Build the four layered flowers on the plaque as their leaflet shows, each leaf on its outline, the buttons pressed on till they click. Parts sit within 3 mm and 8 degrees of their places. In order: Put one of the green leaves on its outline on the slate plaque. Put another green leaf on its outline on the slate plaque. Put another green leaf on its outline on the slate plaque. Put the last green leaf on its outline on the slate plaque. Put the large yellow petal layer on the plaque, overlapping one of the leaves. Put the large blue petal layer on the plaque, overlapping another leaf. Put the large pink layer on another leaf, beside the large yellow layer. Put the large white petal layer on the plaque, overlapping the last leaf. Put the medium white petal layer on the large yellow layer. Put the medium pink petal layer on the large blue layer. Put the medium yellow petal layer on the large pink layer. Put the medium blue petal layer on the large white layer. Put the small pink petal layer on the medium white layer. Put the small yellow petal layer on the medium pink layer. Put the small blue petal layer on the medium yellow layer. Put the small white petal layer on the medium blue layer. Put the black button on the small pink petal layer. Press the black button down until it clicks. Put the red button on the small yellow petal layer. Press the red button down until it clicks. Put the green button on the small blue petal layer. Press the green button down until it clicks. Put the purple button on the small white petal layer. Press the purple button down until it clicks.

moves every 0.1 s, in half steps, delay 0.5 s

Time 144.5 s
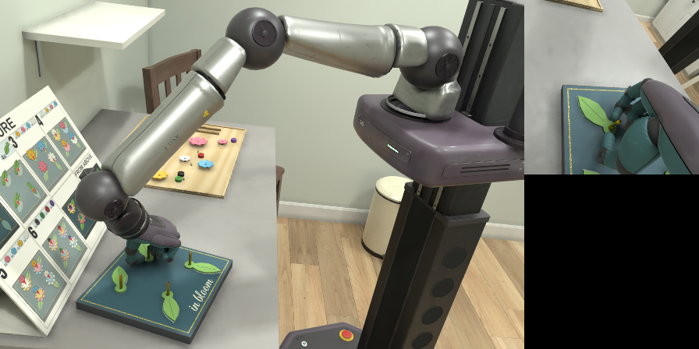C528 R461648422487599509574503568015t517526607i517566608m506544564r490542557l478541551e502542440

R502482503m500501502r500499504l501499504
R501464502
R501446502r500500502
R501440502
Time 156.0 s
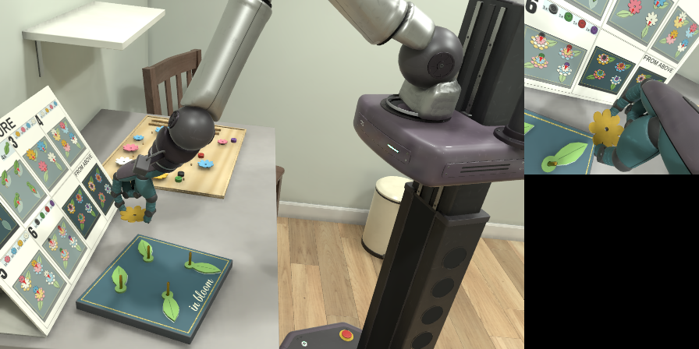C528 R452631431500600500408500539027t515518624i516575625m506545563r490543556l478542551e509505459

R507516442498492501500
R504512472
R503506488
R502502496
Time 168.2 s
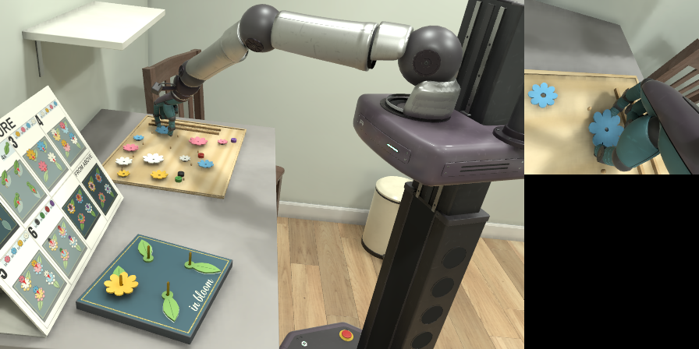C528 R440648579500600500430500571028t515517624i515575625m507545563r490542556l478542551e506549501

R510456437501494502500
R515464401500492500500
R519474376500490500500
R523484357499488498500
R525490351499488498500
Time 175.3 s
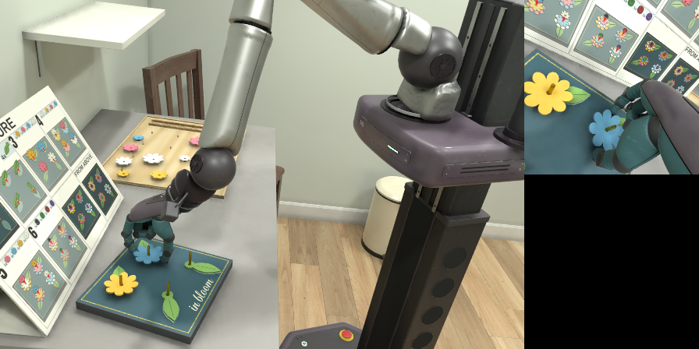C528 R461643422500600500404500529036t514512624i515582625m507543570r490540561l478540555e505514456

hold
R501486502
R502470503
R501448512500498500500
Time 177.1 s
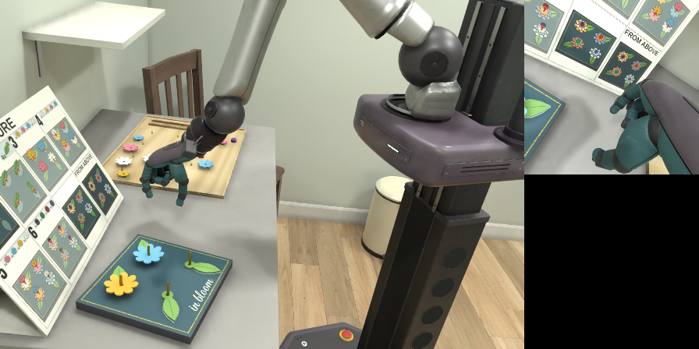C528 R462633464499600500403499526036t515512624i515581625m507543574r490540566l479539559e514500485

R509512651500496500500e558524607
R511512650500496500500e563528603
R509512651500496500500
R510512653
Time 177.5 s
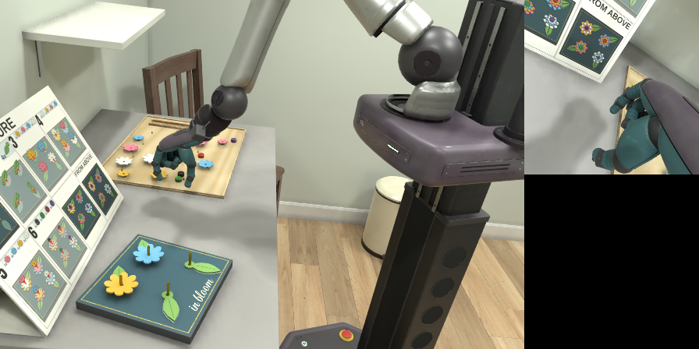C528 R464635488500600500403500524036t515512624i515581625m507543574r490540566l479539559e520502503

R510512653500496500500
R512512652
R512512652
R512508652501498502500
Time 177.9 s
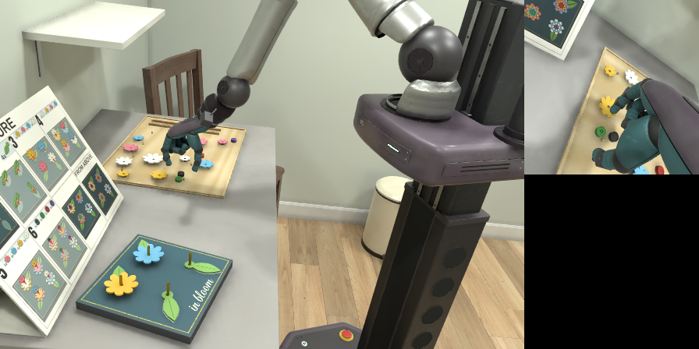C528 R465637511500600500402500522036t515512624i515581625m507543574r490540566l479539559e529506519

R512504649501496502500
R511502637
R511502620
R508502590
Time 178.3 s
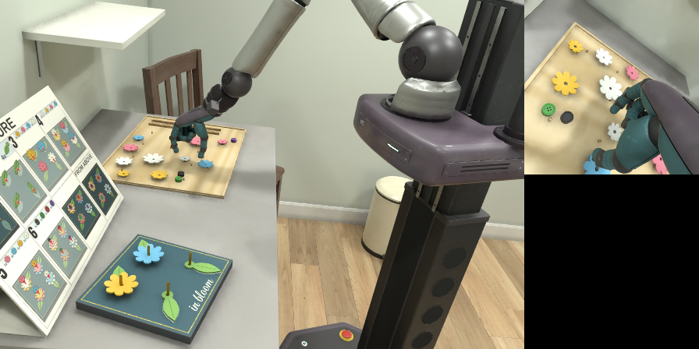C528 R466640535500600500402500520036t515512624i515581625m507543574r490540566l479539559e540513532

R505502564
R504502535
hold
hold
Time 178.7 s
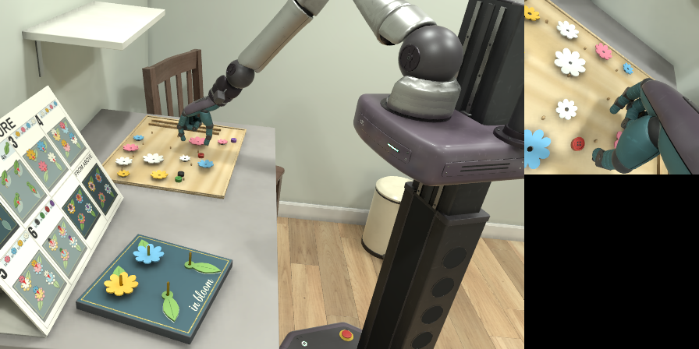C528 R467640557500600500402500518036t515512624i515581625m507543574r490540566l479539559e550521541

hold
hold
hold
hold
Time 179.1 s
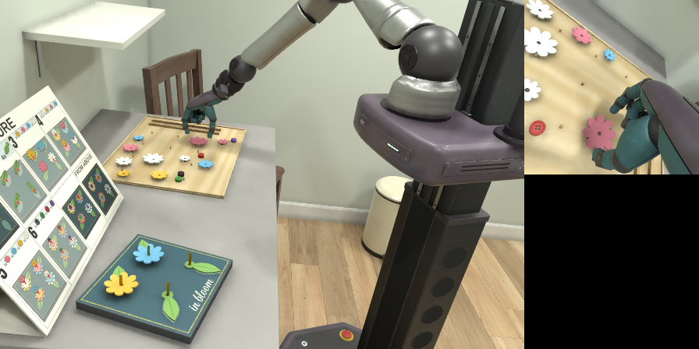C528 R468641565500600500402500518036t515512624i515581625m507543574r490540566l479539559e553525544

R500496497
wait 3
R502508496
R502520496
R502530496
R500534497
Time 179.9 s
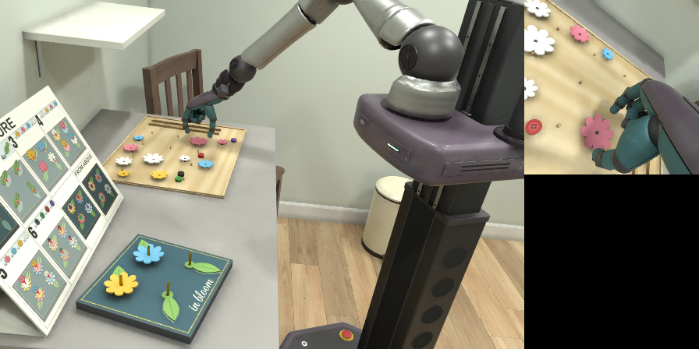C528 R467641565500600500402500518036t515512624i515581625m507543574r490540566l479539559e553525544

R500528497
R502520499
hold
hold
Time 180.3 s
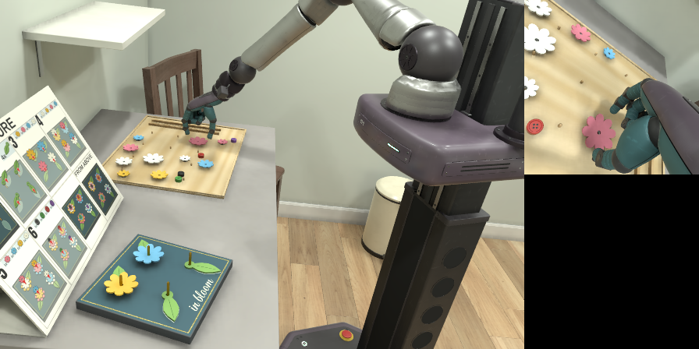C528 R467644565500600500402500518036t515512624i515581625m507543574r490540566l479539559e552527544

R502500499
Rt500505500i500495500
hold
Ri500495500
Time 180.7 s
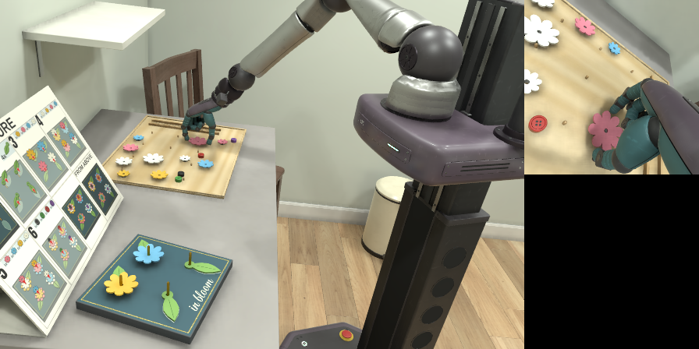C528 R467647565500600500402500518036t515512624i515581625m507543574r490540566l479539559e552530545

Rt500504500i500495500
Ri501496500
Rt500508499i501493499m500500498r500500497l500501498
Rt500510499i501491499m500500497l501500497
Rm500500497r500500497
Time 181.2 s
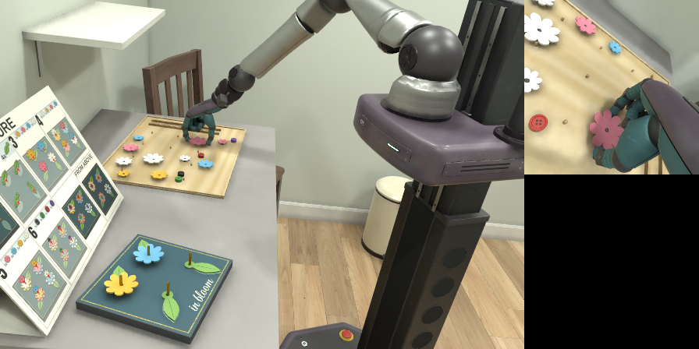C528 R467647565500600500402500518030t515515625i515577625m507543574r490540566l479539559e552530545

Rt501511498i501489498m500500497r500500497l501500498
R502500499m500500497r500500497l500500498
Rm500500497l500500498
Rt501510499m500500497r500500497l500500498
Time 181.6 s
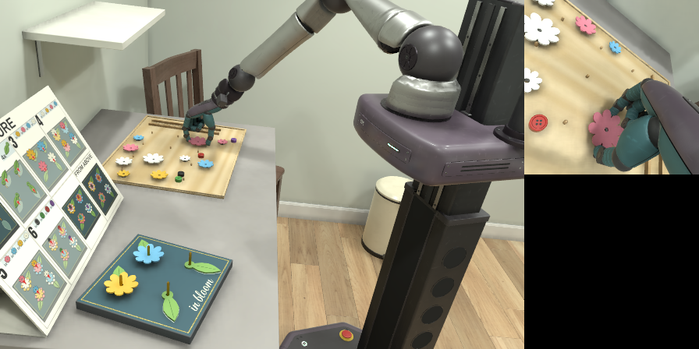C528 R467647565500600500402500518028t515516625i515575625m507543573r490540565l479539558e552530545

hold
R502498499m500500497r500501497l500501498
hold
R502496499
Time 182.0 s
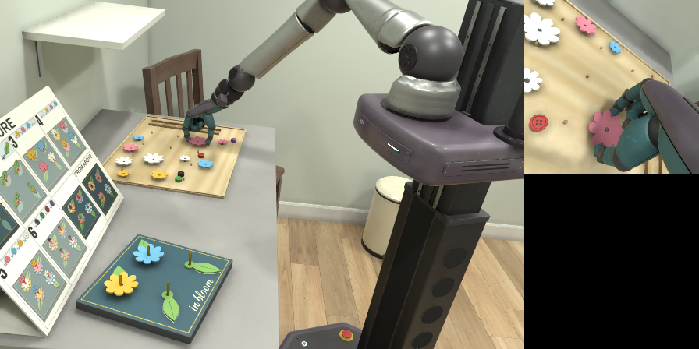C528 R467648565500600500402500518027t515517624i515574625m507544568r490540561l479539555e552531545

R502484499i501491499m500501498r500501499l500501499
R501472494
R503460470
R504458439499500498500m500501499r499501499l500501499
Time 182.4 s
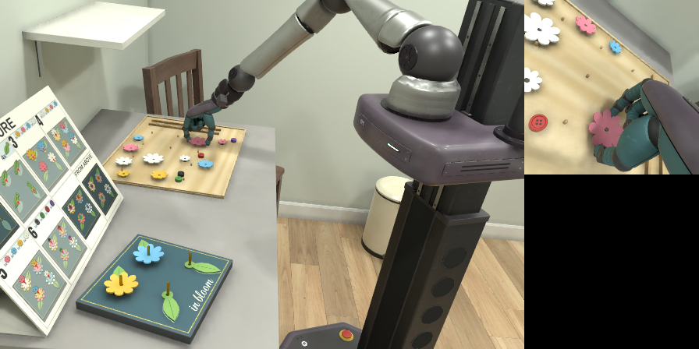C528 R467648565500600500402500518027t515517624i515574625m507544565r490540558l479540553e552531545

R505466401
R506476375499502498500
R508484361i501490498r500501499
R507488354
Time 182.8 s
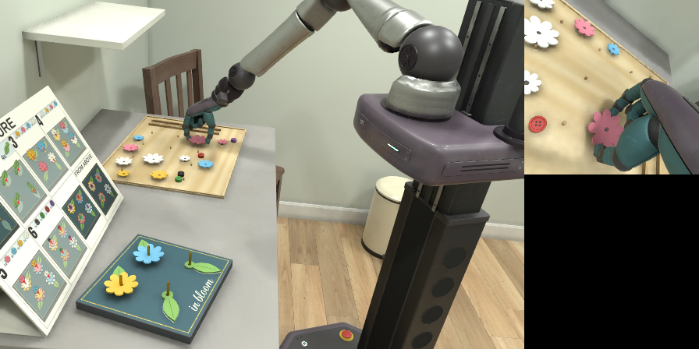C528 R467645564500600500402500518027t515517624i515575625m507545563r490541557l478541552e552528544

R509490353500502500500e441448439
R509490353500504500500e439454433
R509488353e438458429
R509488353499504498500e438462424
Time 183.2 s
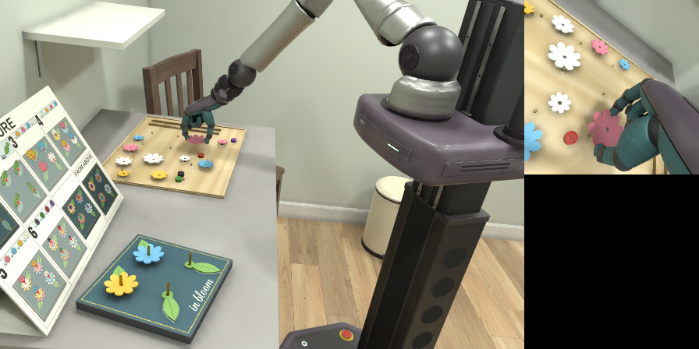C528 R468640544500600500402500519028t515517624i515575625m507545563r490542556l478542551e547517538

R509486353e437466420
R511488352499502498500e436470415
R509488353e438474411
R511488352500504500500e440480407
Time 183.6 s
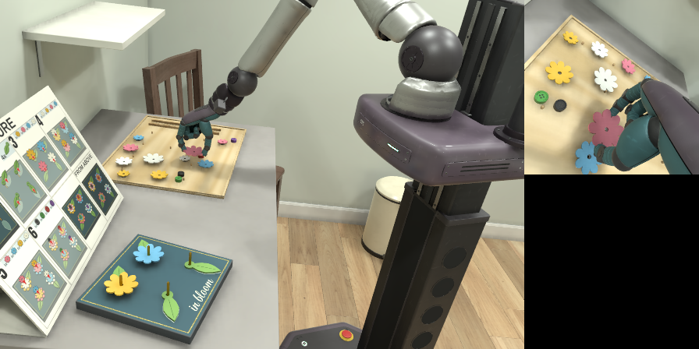C528 R469639524500600500402500520028t515517624i515575625m507545563r490543556l478542551e538509528

R508488351e444482407
R511486352499504498500e448484401
R509484353e453484398
R510478354e462484396
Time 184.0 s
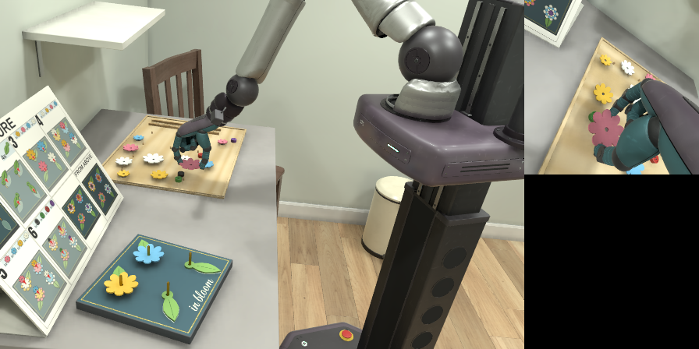C528 R470637501500600499402501522028t515517624i515575625m507545563r490543556l478542551e528504516

R509476356500502500500e468482391
R510474354e474484392
R509480353500504500500e474492389
R509486353e475500394
